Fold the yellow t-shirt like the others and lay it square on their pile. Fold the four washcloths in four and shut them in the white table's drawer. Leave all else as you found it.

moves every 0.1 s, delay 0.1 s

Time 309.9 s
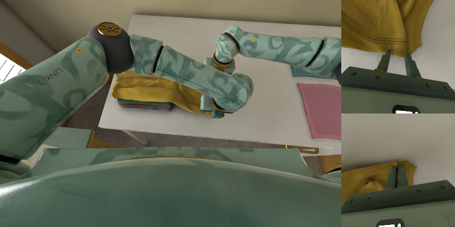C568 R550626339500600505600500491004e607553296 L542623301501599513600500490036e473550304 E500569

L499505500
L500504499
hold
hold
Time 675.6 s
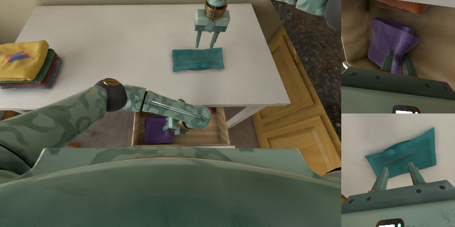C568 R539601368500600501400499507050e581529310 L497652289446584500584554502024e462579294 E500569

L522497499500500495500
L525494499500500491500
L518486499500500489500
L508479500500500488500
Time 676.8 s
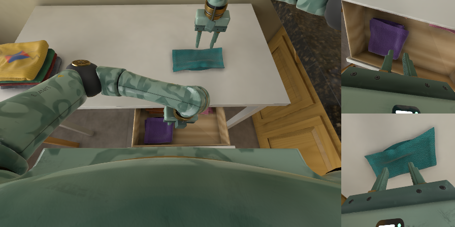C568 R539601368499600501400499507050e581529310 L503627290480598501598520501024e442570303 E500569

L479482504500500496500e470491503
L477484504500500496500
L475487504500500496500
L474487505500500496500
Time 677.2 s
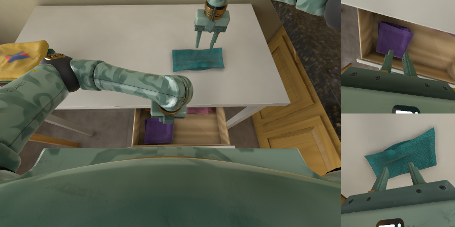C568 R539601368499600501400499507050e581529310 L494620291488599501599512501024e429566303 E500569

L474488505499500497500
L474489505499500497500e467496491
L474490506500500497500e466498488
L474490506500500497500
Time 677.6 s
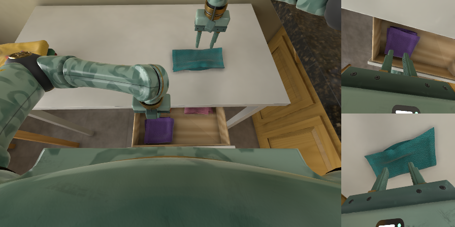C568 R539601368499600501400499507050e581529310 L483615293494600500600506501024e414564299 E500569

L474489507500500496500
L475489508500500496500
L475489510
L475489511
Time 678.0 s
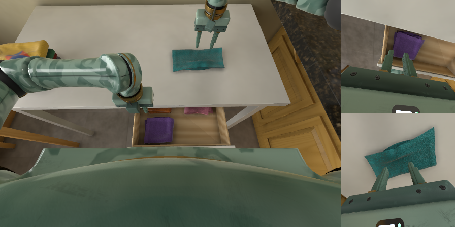C568 R539601368500600501400499507050e581529310 L472610296500600500600500501024e400561293 E500569

L476489513
L477490515
L478491517e484493489
L479491518e487494490
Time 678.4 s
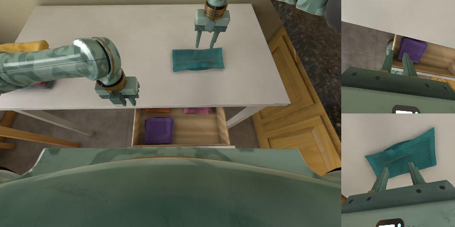C568 R539601368499600501400499507050e581529310 L462606302500600500600500501024e392556288 E500569

L480491519e489494491
L481492520
L481493521
L481493522
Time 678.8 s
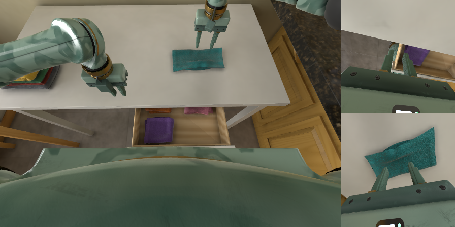C568 R539601368500600502400499507050e581530310 L454602311500600500600500501024e387554284 E500569

L483493523
L484494522500500501500
L487495517
L491497512
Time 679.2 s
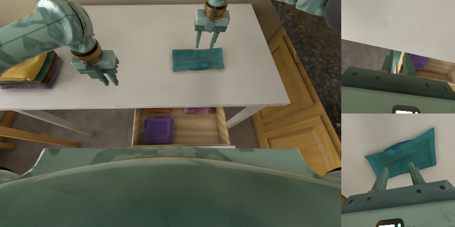C568 R539601368500600501400499507050e581529310 L447599320500600500600500501024e386552284 E500569

L496498506
hold
L500500499
L500500499
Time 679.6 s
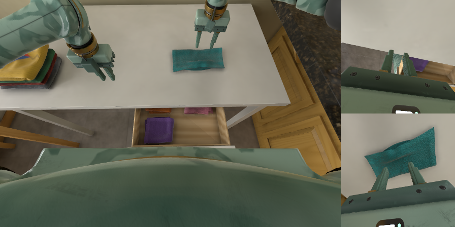C568 R539601368500600501400499507050e581529310 L445599323500600500600500501024e386552284 E500569

R500500500500500500518
R500503503
R499506506
R498511509500499500500
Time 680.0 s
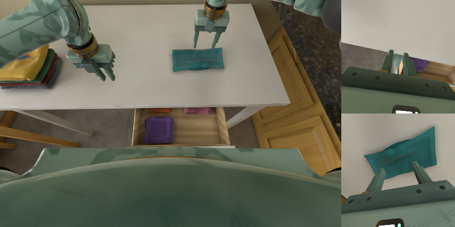C568 R539603369500600501400499507068e579531310 L445599323500600500600500501024e386552284 E500569

R498514510
R498516510499499500500
R499517509
R499518507
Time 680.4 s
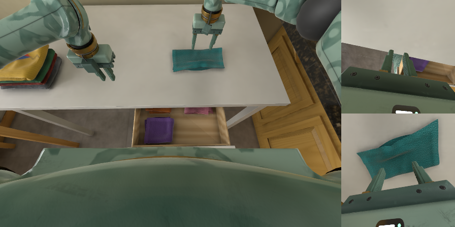C568 R539609373499600500400499505068e572537311 L445599323500600500600500501024e386552284 E500569

R499519505500499499500
R499520503e483510500
R499519501e486505500
R499518500501500500500e491506499
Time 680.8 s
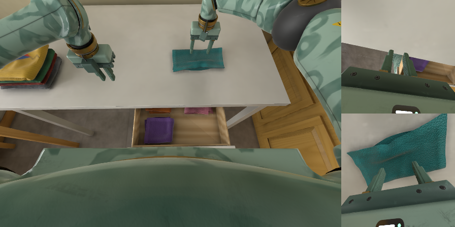C568 R538618375500600500400500504068e565541311 L445599323500600500600500501024e386551284 E500569

R500518498
R500514495
R500508495
R500504497
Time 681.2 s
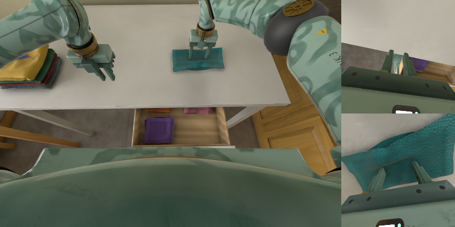C568 R538624374500600500400500504068e565544311 L445599323500600500600500501024e386551284 E500569

hold
R500499499
hold
hold
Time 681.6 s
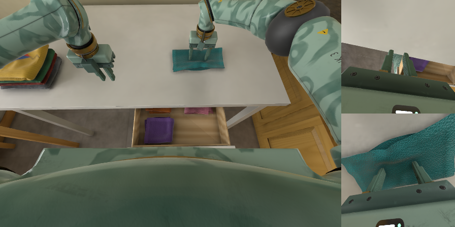C568 R538624373500600500400500504068e565544311 L445599323500600500600500501024e386551284 E500569

R500500499
R500501499
R500503499
R500503500
R500503500
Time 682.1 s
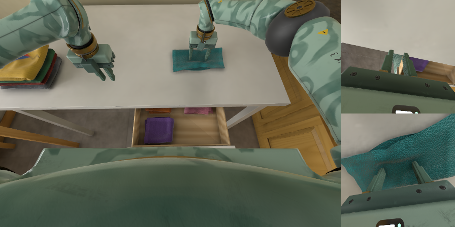C568 R538625373500600500400500504068e565545311 L445599323500600500600500501024e386552284 E500569

R500503499
R500503499
hold
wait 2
R500503499500500500490
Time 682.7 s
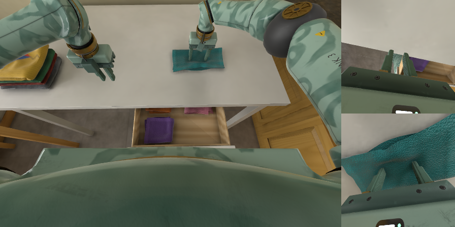C568 R538625374500600501400500504068e565545311 L445599323500600500600500501024e386552284 E500569

R500503499500500500490
R501502500499500500490
R501503500499500500490
R500503499500500500490
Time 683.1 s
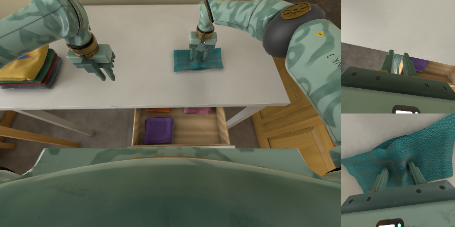C568 R538625374500600500400500504049e564546311 L445599323500600500600500501024e386552284 E500569

R500502499500500500490
R501503499500500500490
R501503499500500500490
R501502499500500500490
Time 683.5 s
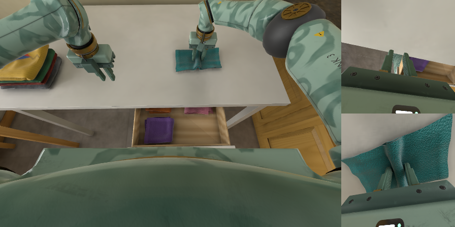C568 R538625374500600500400500504030e565545311 L445599323500600500600500501024e386552284 E500569

R501503499500500500490
R500503500500500500490
R500502500500500499490
R500503499500500499491
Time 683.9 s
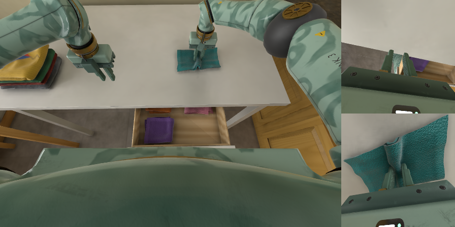C568 R538625374500600500400500504017e564545311 L445599323500600500600500501024e386552284 E500569

R501503499500500500492
R501503499500500500492
R501503500500500500493
R501503500499500500493
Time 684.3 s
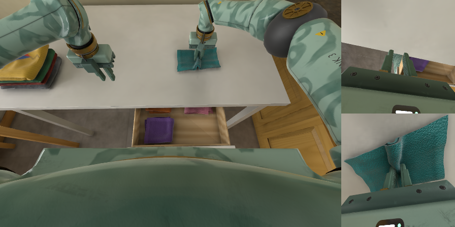C568 R538625374500600501400500504014e565545311 L445599323500600500600500501024e386552284 E500569

R501503500499500500493
R500503500500500500493
hold
hold
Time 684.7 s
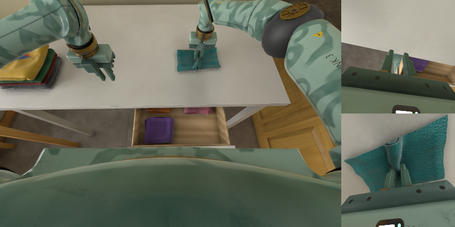C568 R538625374500600500400500504013e564545311 L445599323500600500600500501024e386552284 E500569

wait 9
R501494499
R501484499
R501473499500501500494
R501465499500501500494
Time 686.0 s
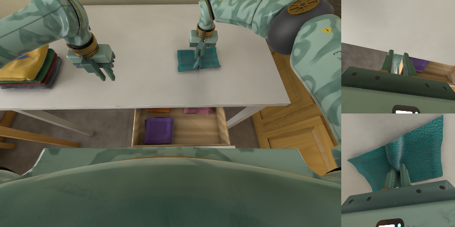C568 R538621373500600500400500504011e567540311 L445599323500600500600500501024e386551284 E500569

R501462498500500500495
R502463496
R502463494
R503464491
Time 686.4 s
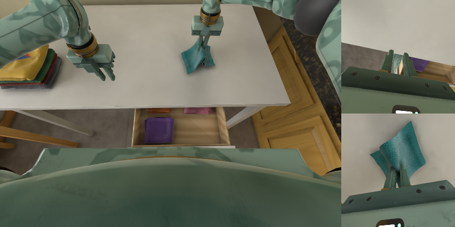C568 R539605372500600500400500504010e573528311 L445599323500600500600500501024e386551284 E500569

R505469484
R509475477500499500500
R514483472
R517490469499498500500
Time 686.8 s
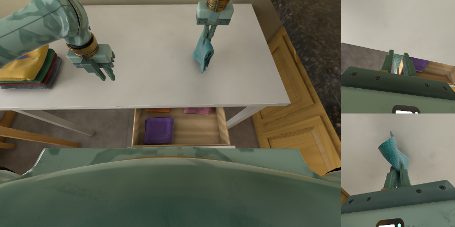C568 R541593365500600501400500504010e585518308 L445599323500600500600500501024e386551284 E500569

R519494467
R519495467499499500500
R520496467499499500500
R520498467499498500500
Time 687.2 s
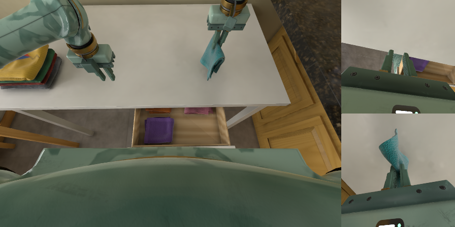C568 R549590351500600501400500502010e599513301 L445599323500600500600500501024e386552284 E500569

R520498467
R519499468500499500500
R520500468
R520501467499499500500
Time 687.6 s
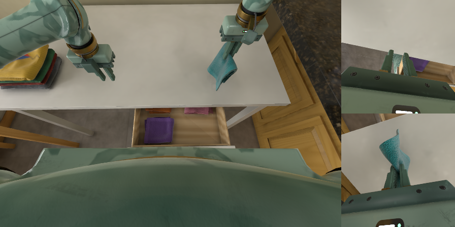C568 R557590338500600501400500499009e611511292 L445599323500600500600500501024e386552284 E500569

R520501468
R521502468
R521503469
R521504469e526511473
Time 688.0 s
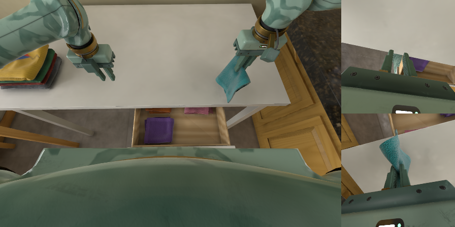C568 R566591324500600501400500499009e622512282 L445599323500600500600500501024e386552284 E500569

R520504469e525516472
R519505468e524520471
R518506468e522520469
R517507468e520519468
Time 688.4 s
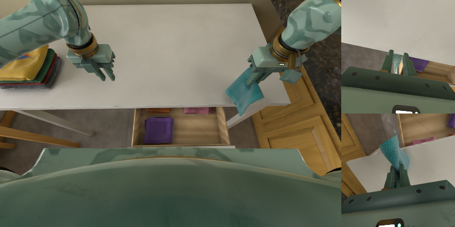C568 R575593311500600501400500499009e633520268 L445599323500600500600500501024e386551284 E500569

R514511467e516521468
R511515468e514521470
R509520470500500500500e510518474
R507523474e508516477
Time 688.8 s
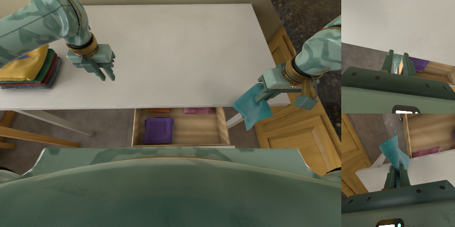C568 R580599297500600500400500499009e639529256 L445599323500600500600500501024e386552284 E500569

R504519481e505515483
R502513487
R501507492
hold
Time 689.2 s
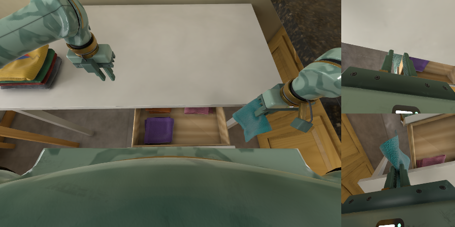C568 R582606290500600500400500499009e640533251 L445599323500600500600500501024e386552284 E500569

hold
hold
hold
R500499500
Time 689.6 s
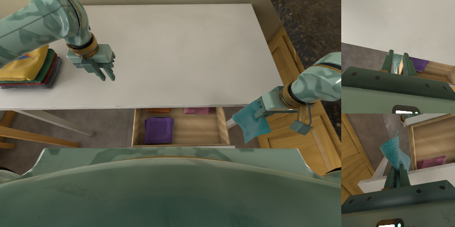C568 R582606289500600500400500499009e640533250 L445599323500600500600500501024e386551284 E500569

hold
hold
hold
hold
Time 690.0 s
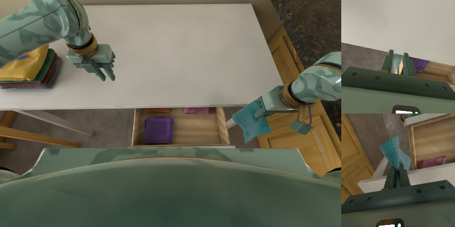C568 R582606290500600500400500499009e640533250 L445599323500600500600500501024e386552284 E500569

hold
hold
hold
hold
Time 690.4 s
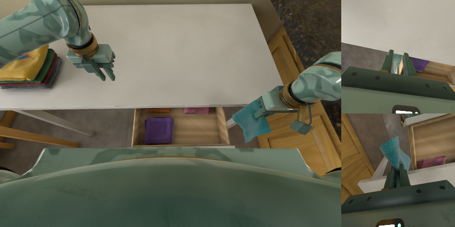C568 R582606290500600500400500499009e640533250 L445599323500600500600500501024e386552284 E500569

hold
hold
hold
hold
hold
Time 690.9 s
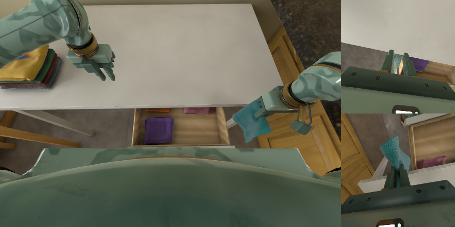C568 R582606290500600500400500499009e640533250 L445599323500600500600500501024e386551284 E500569

hold
hold
R499504501
R499510503
R498516504
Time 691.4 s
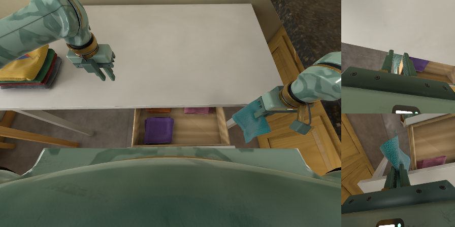C568 R582608290500600500400500499009e640533252 L445599323500600500600500501024e386552284 E500569

R495519504
R491519504500500501500
R487516504
R484513502500500499500
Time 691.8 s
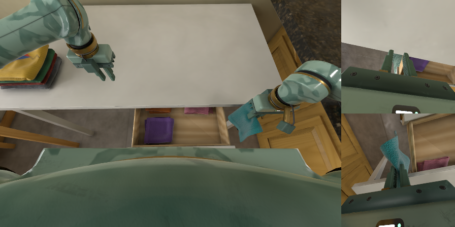C568 R579616292500600500400500499009e638534260 L445599323499600500600501501024e386551284 E500569

R482509501500500497500
R480506500500500496500
R479505499500500496500
R480505499500500495500
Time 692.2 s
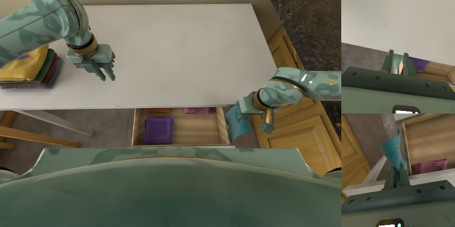C568 R571620293505600500400505499009e631536274 L445599323499600500600501501024e386551284 E500569

R481505499500500493500
R481505500500500492500
R481506499500500492500
R481507499500500492500
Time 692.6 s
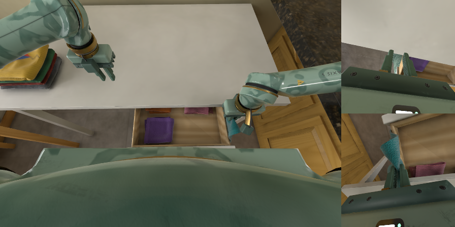C568 R563622292515599499401515499009e619538289 L445599323499600500600501501024e386551284 E500569

R482508499500500492500
R483509500500500492500
R483511500500500492500
R484512499500500492500
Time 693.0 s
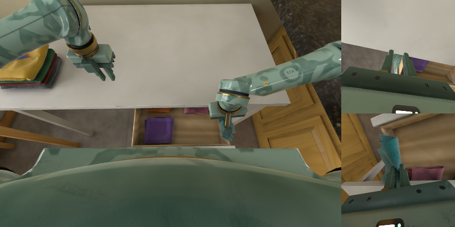C568 R555626292526596499404526499009e604543300 L445599323499600500600501501024e386551284 E500569

R485513499500499492500
R485513499500499492500
R486514500500500492500
R487514500500500491500
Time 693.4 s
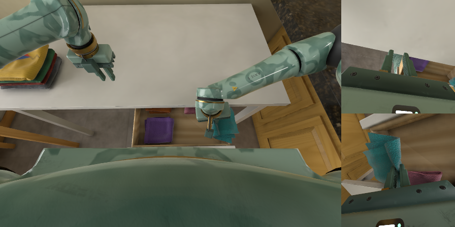C568 R549632292538593499407538498009e588548306 L445599323499600500600501501024e386551284 E500569

R487514500501500491500
R486515499501500492500
R485514499500500494500
R485514499500500494500
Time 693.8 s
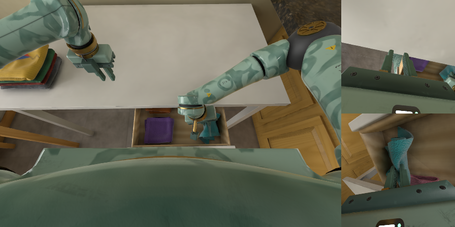C568 R543639292549587499413549499009e574554308 L445599323499600500600501501024e386551284 E500569

R486514500500500494500
R486515500
R485516499
R485516499
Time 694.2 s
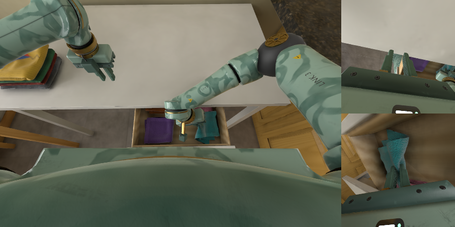C568 R536645292554584499416554499009e564559307 L445599323500600500600500501024e386551284 E500569

R485515500
R488512500
R491508499
hold
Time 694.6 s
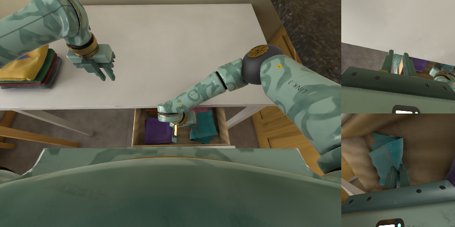C568 R531651292554584499416554499009e558564305 L445599323500600500600500501024e386551284 E500569

R499501499
hold
R500500500
R500499500
R502494499500500502500
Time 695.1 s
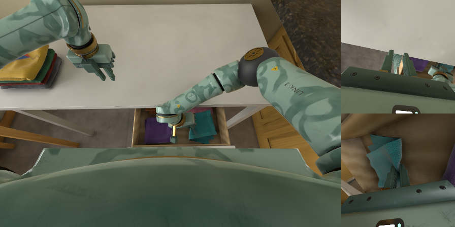C568 R530652292554584499416554499009e558564305 L445599323500600500600500501024e386552284 E500569

R505488498500500505500
R507481498500500508500
R509477498500500510500
R510475498500500510500e537484503
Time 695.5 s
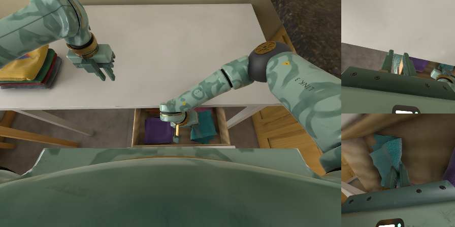C568 R532646291546589500411546498009e568558308 L445599323500600500600500501024e386552284 E500569

R511475497500500510500
R511475497500500511500
R511475497500500511500
R511475497500501511500
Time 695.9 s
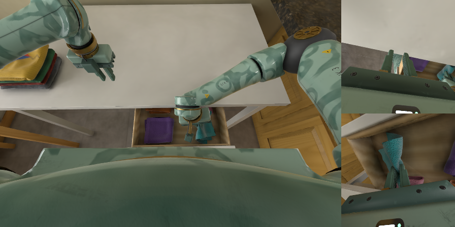C568 R537635290531595500405531498009e584551307 L445599323500600500600500501024e386552284 E500569

R511475497500501510500
R508474497500500510500
R505473496500500510500
R503472495500500509500
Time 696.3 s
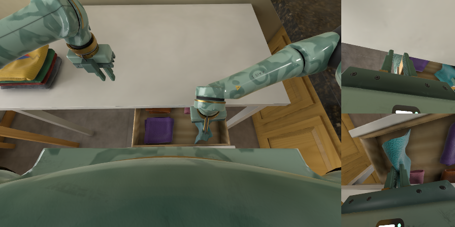C568 R541624289516599500401516499009e599544302 L445599323500600500600500501024e386552284 E500569

R502472495499500507500
R500472495499500506500
R499472496500500506500e517490490
R499472498500500506500
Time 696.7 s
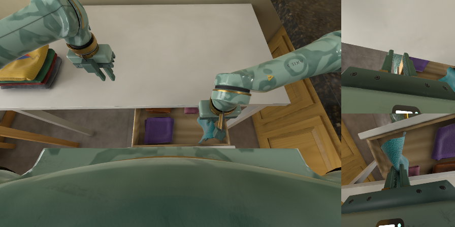C568 R541612287506600500400506499009e608538298 L445599323500600500600500501024e386552284 E500569

R498472501500500505500
R496473505
R493474509
R490477513
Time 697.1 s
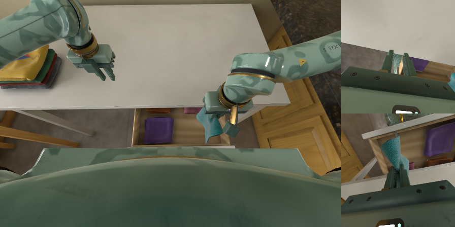C568 R540600288500600500400500498009e610532297 L445599323500600500600500501024e386552284 E500569

R488480517
R487484520
R486487521
R486491523
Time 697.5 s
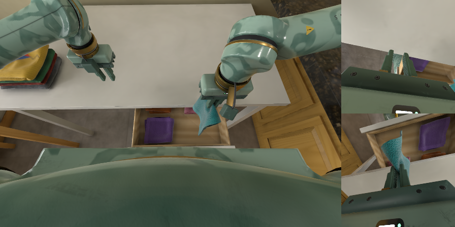C568 R535592296500600500400500498009e605527300 L445599323500600500600500501024e386552284 E500569

R485493524
R485494524
R485495524
R485496524
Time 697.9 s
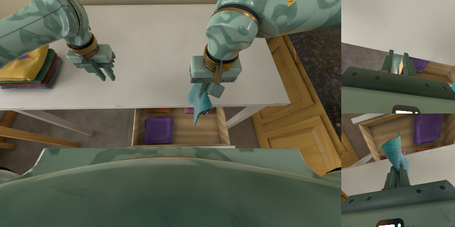C568 R528589306500600500400500498009e599525303 L445599323499600500600501501024e386552284 E500569

R485496524
R485496524
R485497525
R485498525
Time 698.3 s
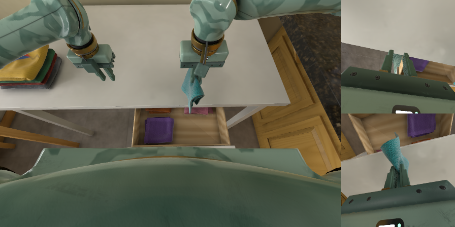C568 R522587317500600499400500498009e592524306 L445599323499600500600501501024e386552284 E500569

R485498524
R485498524
R486499524
R489499519
